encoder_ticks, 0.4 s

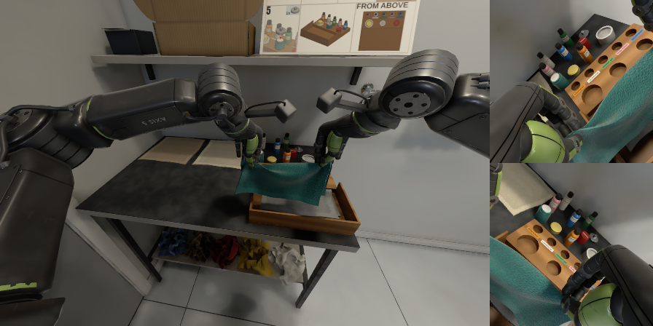R joints 108 45 -76 111 83 -88 56, 469 -133 208, -1 5 -100, 98 20 0, 0, tips 15 45 121, 19 59 125, 4 58 125, -13 53 122, -28 55 109. L joints 111 31 -82 108 -100 85 -113, 465 42 191, -2 -4 -100, -97 22 1, 2, tips 16 -43 122, 21 -61 125, 4 -60 125, -13 -55 122, -28 -57 109. Torso joints 240. Base. Head 8 35. Camera 109 12 445, 81 11 -58, 14 -99 0
3278,2559,1185,3307,2988,1052,2688,0,15,45,121,19,59,125,4,58,125,-13,53,122,-28,55,109,3306,2404,1115,3277,914,3011,757,2,16,-43,122,21,-61,125,4,-60,125,-13,-55,122,-28,-57,109,240,0,0,2048,2140,2451

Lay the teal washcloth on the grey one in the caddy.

3255,2667,1206,3331,3006,1062,2605,0,18,65,111,20,43,119,4,51,122,-13,53,122,-28,55,109,3305,2297,1104,3234,889,3015,822,0,19,-65,111,20,-43,118,4,-52,122,-13,-55,122,-28,-57,109,240,0,0,2048,2139,2453
